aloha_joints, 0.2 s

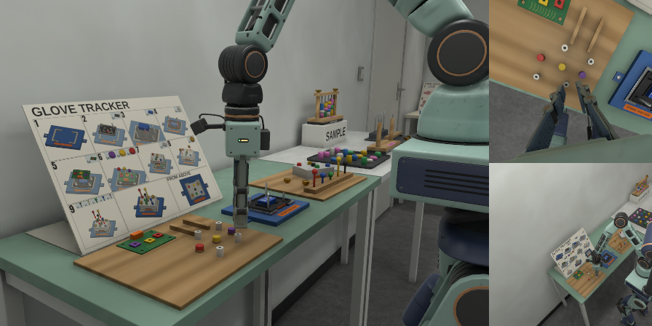R joints 2 37 37 126 -48 31 35, 365 192 881, 2 0 -100, 61 -79 1, 26. Torso joints 405. Base. Camera -53 812 1147, 54 -82 -22, -83 -55 1
[0.035, 0.650, 0.653, 2.203, -0.835, 0.536, 0.609, 0.19, 0.405, 0.000, 0.000, 0.000]

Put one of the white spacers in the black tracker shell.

[0.002, 0.673, 0.628, 2.193, -0.842, 0.517, 0.659, 0.19, 0.405, 0.000, 0.000, 0.000]
